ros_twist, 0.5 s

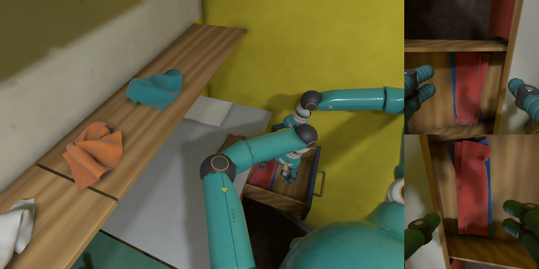R 522 -294 891, 20 15 -97, -79 -56 -25, 69, tips 0 -44 145, 12 42 147, -12 42 147. L 417 -153 894, 21 14 -97, 78 56 26, 81, tips 0 50 146, 12 -49 146, -12 -49 146. Base. Camera 62 293 1659, 64 -30 -71, -49 -87 -7

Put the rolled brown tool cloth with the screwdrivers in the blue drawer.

right_twist: {linear: {x: 0.068, y: 0.046, z: 0.000}, angular: {x: -0.05, y: 0.08, z: -0.10}}
right_gripper: {position: 0.069}
right_thumb: {thumb_x: 0.000, thumb_y: 0.000, thumb_z: 0.000}
right_index: {index_x: 0.000, index_y: 0.000, index_z: 0.000}
right_middle: {middle_x: 0.000, middle_y: 0.000, middle_z: 0.000}
left_twist: {linear: {x: 0.082, y: 0.057, z: 0.001}, angular: {x: -0.05, y: 0.09, z: -0.10}}
left_gripper: {position: 0.082}
left_thumb: {thumb_x: 0.000, thumb_y: 0.000, thumb_z: 0.000}
left_index: {index_x: 0.000, index_y: 0.000, index_z: 0.000}
left_middle: {middle_x: 0.000, middle_y: 0.000, middle_z: 0.000}
cmd_vel: {linear: {x: 0.000, y: 0.000}, angular: {z: 0.000}}
